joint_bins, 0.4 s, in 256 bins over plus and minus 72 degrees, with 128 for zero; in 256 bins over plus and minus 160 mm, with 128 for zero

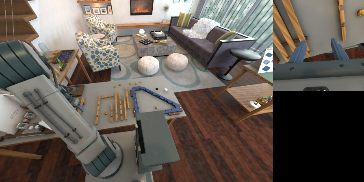R joints 53 23 3 121 -8 39 -126, 306 -323 132, -8 0 -100, -99 14 8, 56. Torso joints 512. Base. Head -97 49. Camera -86 72 741, -8 -66 -75, -99 12 0

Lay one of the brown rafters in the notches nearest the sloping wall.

127 135 135 119 129 127 119 131 128 128 128 128 128 128
